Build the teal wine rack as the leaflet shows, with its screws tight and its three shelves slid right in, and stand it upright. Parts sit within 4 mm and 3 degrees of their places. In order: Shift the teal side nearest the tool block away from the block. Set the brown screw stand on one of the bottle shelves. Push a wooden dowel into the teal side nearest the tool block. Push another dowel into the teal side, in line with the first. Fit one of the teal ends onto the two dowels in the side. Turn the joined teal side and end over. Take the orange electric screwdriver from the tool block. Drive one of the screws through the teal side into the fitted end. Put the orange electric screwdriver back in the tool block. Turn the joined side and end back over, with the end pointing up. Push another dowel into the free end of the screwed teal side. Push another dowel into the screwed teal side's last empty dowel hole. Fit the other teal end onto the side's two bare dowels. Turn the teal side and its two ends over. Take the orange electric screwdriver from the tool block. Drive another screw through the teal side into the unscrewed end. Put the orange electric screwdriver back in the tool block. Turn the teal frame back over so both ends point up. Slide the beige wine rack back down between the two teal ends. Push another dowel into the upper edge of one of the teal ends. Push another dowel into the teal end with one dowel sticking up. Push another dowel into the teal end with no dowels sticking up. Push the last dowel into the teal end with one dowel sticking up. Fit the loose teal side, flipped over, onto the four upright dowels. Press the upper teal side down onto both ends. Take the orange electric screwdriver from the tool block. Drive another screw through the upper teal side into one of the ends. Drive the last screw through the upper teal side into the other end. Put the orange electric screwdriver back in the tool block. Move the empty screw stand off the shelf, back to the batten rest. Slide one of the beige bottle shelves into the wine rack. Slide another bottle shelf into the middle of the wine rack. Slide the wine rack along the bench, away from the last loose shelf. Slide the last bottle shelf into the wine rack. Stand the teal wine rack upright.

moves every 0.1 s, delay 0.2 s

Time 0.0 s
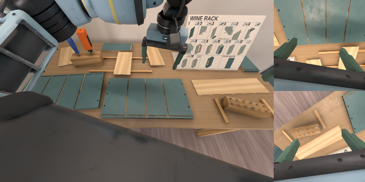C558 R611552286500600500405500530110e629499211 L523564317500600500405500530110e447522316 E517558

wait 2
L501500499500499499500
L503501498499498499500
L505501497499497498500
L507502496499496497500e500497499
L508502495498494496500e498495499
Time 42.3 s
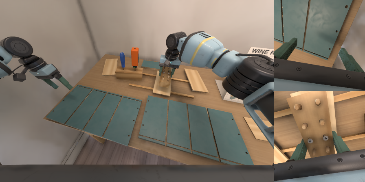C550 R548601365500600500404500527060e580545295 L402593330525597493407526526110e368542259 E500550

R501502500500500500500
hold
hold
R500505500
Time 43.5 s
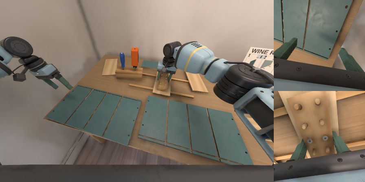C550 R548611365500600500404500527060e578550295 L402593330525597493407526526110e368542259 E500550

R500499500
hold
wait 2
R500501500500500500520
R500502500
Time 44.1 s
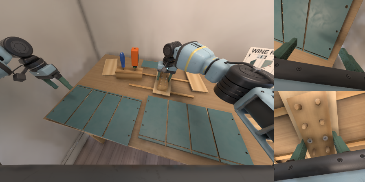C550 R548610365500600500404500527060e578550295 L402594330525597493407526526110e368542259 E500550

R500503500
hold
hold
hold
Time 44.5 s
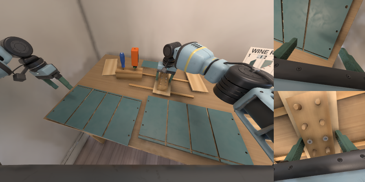C550 R548611365500600500404500527080e578550295 L402593330525597493407526526110e368542259 E500550

R500497499
R500490500
R500480500
R500466500
R500460500
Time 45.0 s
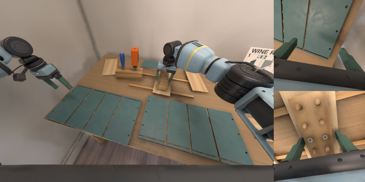C550 R548607365500600500404500527080e579548295 L402593330525597493407526526110e368542259 E500550

R500467500
R500480500
R500491500
R500498500
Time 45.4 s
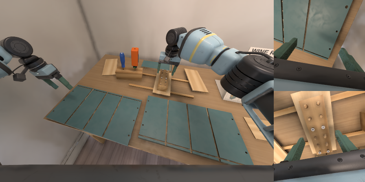C550 R548593365500600500404500527080e580542295 L402593330525597493407526526110e368542259 E500550

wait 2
B497501501
B487504507
B472508515
B459512522
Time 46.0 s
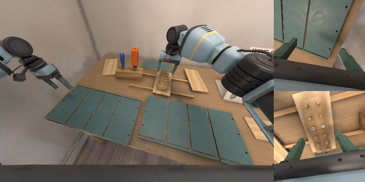C550 R548593365500600500404500527080e578541293 L402594330525597493407526526110e368542257 E500550

B454513525
B458512523
B470509516
B486504507
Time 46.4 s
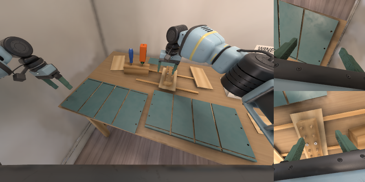C550 R548592365500600500404500527080e578542294 L402593330525597494407526526110e368542257 E500550

hold
hold
hold
hold
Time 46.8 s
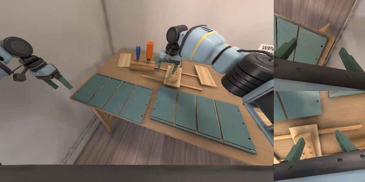C550 R548593365500600500404500527080e580541295 L402593330525597493407526526110e368542259 E500550

hold
hold
hold
R500500500500500500484
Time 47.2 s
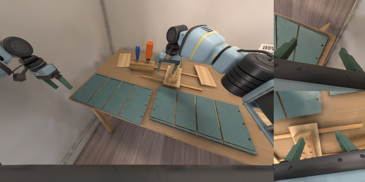C550 R548593365500600500404500527080e580541295 L402593330525597493407526526110e368542259 E500550

R500499500500500500466
R500498500
R500497500500500500466
R500496500
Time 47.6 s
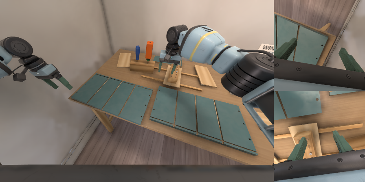C550 R548593365500600500404500527054e579541295 L402593330525597493407526526110e368542259 E500550

R501496500500500500488
R504496500501501500500
R510497500502501499500
R522498500505503498500
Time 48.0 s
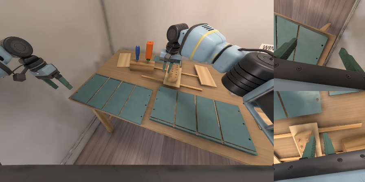C550 R548591365500600500404500527020e580541295 L402593330525597493407526526110e368542259 E500550

R533499499508504497500
R538503499509505497500
R535507499508504498500
R523509500506503499500
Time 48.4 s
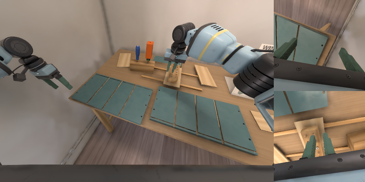C550 R559590365504600509405501532020e594541291 L402593330525597493407526526110e368542259 E500550

R511508500503502499500
R503505500
hold
R500500500
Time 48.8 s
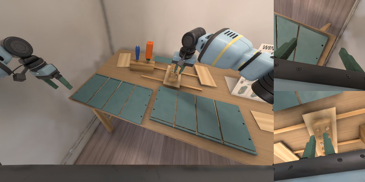C550 R567594365506599516407500536020e600543288 L402593330525597493407526526110e368542259 E500550

hold
R500501500
R500503500e501497499
R501506500
R503510500
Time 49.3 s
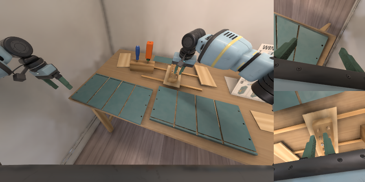C550 R567595365506599516407500536020e600543288 L402593330525597493407526526110e368542259 E500550

R503515500
R502516501
R501514500
R500510500
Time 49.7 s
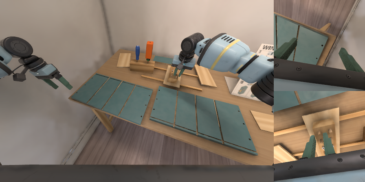C550 R568600365506599516407500536020e600545288 L402593330525597493407526526110e368542259 E500550

R500506500
hold
R500501500500499500500
hold
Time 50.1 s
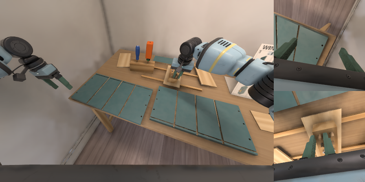C550 R568603365506599516407500536020e600546288 L402593330525597493407526526110e368542259 E500550

hold
R500500500500500500480
hold
hold
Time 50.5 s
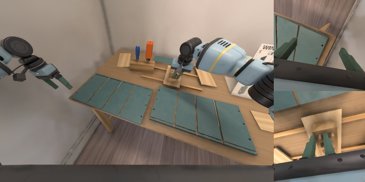C550 R568603365506599516406500535012e600546288 L402593330525597493407526526110e368542259 E500550

hold
hold
hold
hold
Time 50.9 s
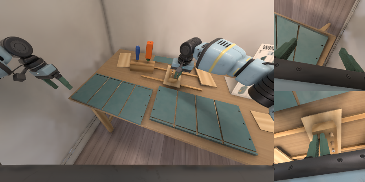C550 R568603365506599516406500535006e600546288 L402593330525597493407526526110e368542259 E500550

hold
hold
hold
hold
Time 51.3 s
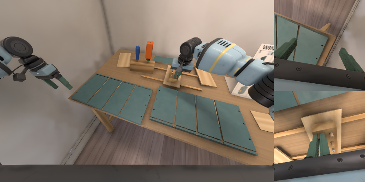C550 R568603365506599516406500535006e600546288 L402593330525597493407526526110e368542259 E500550

R500496500
R500490500
R500479500
R499471499
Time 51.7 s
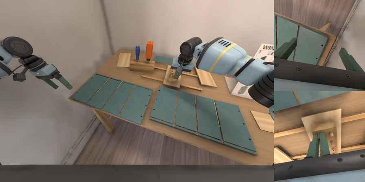C550 R568601365506599516406500535006e600546288 L402593330525597493407526526110e368542259 E500550

R493468495
R485471490
R474482483e500488500
R464492477
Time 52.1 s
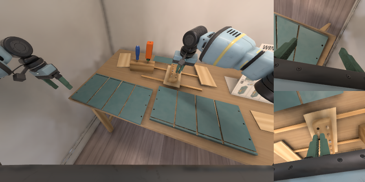C550 R565589363506598516406500535006e601540288 L402593330525597493407526526110e368542259 E500550

R458498473
R456499472
R456500471
R457500471e486498506
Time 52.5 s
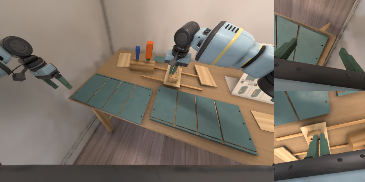C550 R548586352506598517406500535006e599539288 L402593330525597493407526526110e368542259 E500550

R457500471e484497506
R458501472e483499506
R462508475e481503507
R469516480
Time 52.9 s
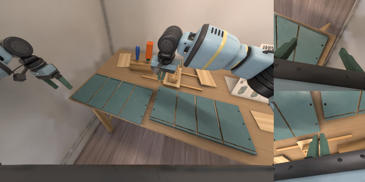C550 R530587340506598517406500535006e592539291 L402594330525597493407526526110e368542259 E500550

R481527488
R492536494
R498533498
R499522500
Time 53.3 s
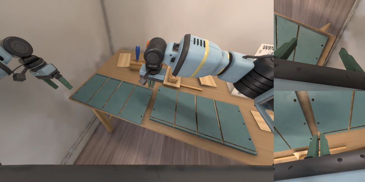C550 R521597334507598516406501535006e587544293 L402593330525597493407526526110e368542259 E500550

R500510500
hold
hold
R500500500
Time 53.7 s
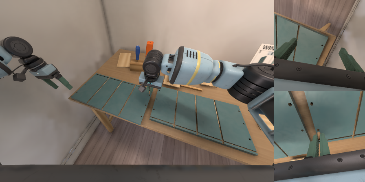C550 R521603334506598516406500535006e587547293 L402593330525597493407526526110e368542259 E500550

R500501500
R500505501
R501510501
R502512502
R503511503
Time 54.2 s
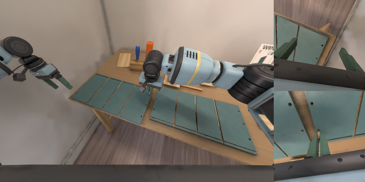C550 R521605334506598516406500535006e587548293 L402593330525597493407526526110e368542259 E500550

R502509503e502501499
R502508503
R501508502
R501510501
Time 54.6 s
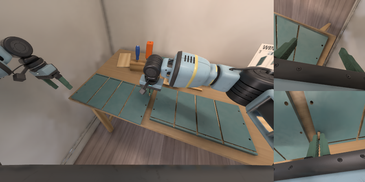C550 R522609335506598516406500535006e587550292 L402593330525597493407526526110e368542259 E500550

R501512501
R501516500
R500518500
R500519500
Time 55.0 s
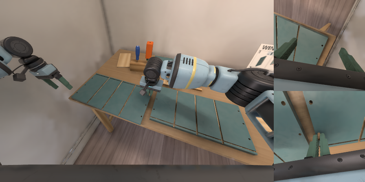C550 R522612336506598516406500535006e587552293 L402593330525597493407526526110e368542260 E500550

R500518500
hold
hold
hold
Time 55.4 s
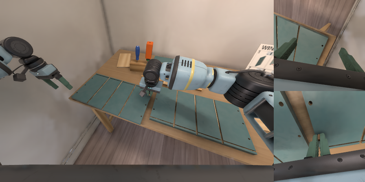C550 R522613336506598517406500535006e587552293 L402593330525597493407526526110e368542260 E500550

R500506500
R500499500
R500498500
hold
hold
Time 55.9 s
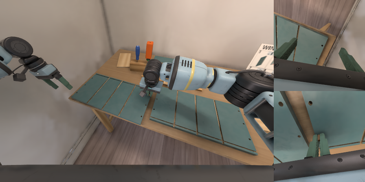C550 R522613335507598516406500535006e587552292 L402593330525597493407526526110e368542259 E500550

hold
R500500500
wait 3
R500500500500500500514
R500499500
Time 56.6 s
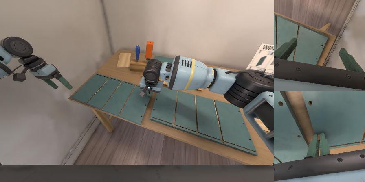C550 R522613335506598516406500535006e587552292 L402593330525597493407526526110e368542259 E500550

R500497499
hold
hold
R500500500
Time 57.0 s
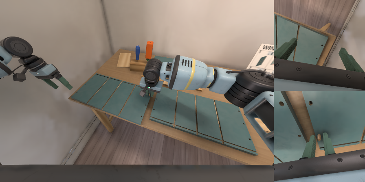C550 R522612335506598516406500535020e587552292 L402593330525597493407526526110e368542259 E500550

hold
R500497500
R500493500
R500488500
R500483500
R500484501
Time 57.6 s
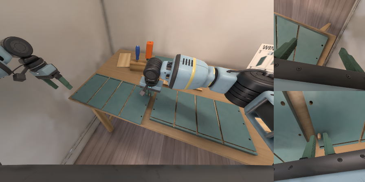C550 R522610335506598516406500535020e587551292 L402593330525597493407526526110e368542259 E500550

R500489501
R500495500
hold
hold
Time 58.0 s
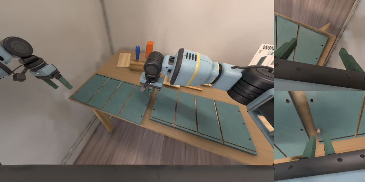C550 R522605335506598516406500535020e588548292 L402593330525597493407526526110e368542259 E500550

R500493500
R500485501
R502474502
R507469505e503482500
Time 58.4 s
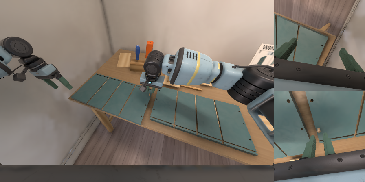C550 R522602335506598516406500535020e588547293 L402593330525597493407526526110e368542259 E500550

R516473513e508483498
R525484521e512490496
R533494527
R537498530
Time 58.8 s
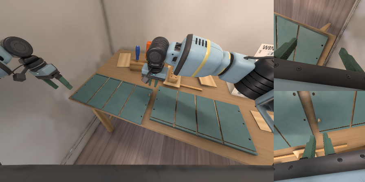C550 R527591339506598516406500535020e591541292 L402593330525597493407526526110e368542259 E500550

R538500531
R538500531
R538501532
R537501531
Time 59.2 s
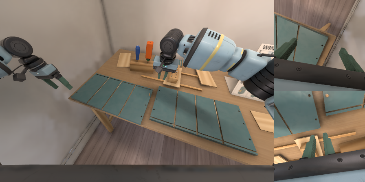C550 R542590352506599516406500535020e595541290 L402593330525597493407526526110e368542259 E500550

R534504528e500499499
R529506524
R519508516
R509509508
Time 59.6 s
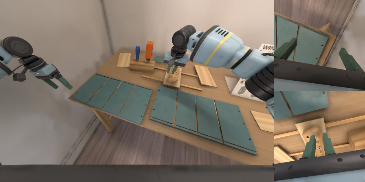C550 R558592364506599516406500535020e595541290 L402593330525597493407526526110e368542259 E500550

R503506503
hold
hold
R501503500
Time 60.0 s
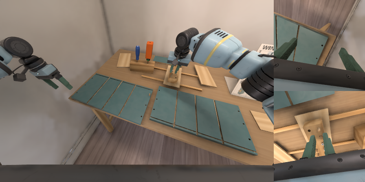C550 R561594368506599516406500535020e594543291 L402594330525597493407526526110e368542259 E500550

R501506500
R501511499
R500514499
R500515499
